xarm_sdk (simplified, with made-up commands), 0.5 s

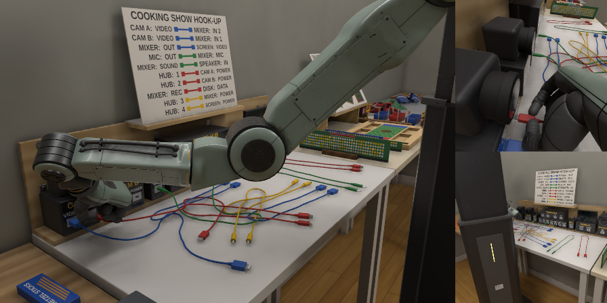R 629 -348 40, 24 -42 -88, -92 -39 -6, 0, tips 19 42 128, 25 68 131, 8 54 76, -13 52 67. Base. Camera 624 500 426, -34 -90 -27, -94 35 -1
arm.set_servo_cartesian([629.4, -347.6, 40.4, -175.9, -28.6, -68.9])
arm.set_gripper_position(0)
arm.move_thumb(19.2, 42.1, 127.8)
arm.move_index(24.6, 68.3, 131.4)
arm.move_middle(7.9, 53.6, 76.2)
arm.move_ring(-13.4, 52.0, 67.1)
base.move(0.0, 0.0, 0.0)

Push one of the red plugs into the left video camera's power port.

arm.set_servo_cartesian([634.5, -354.5, 40.9, -175.3, -28.6, -69.3])
arm.move_thumb(26.7, 64.1, 114.9)
arm.move_index(29.6, 46.2, 114.5)
arm.move_middle(7.9, 53.6, 76.1)
arm.move_ring(-13.4, 52.1, 67.1)
base.move(0.1, 0.0, 0.0)
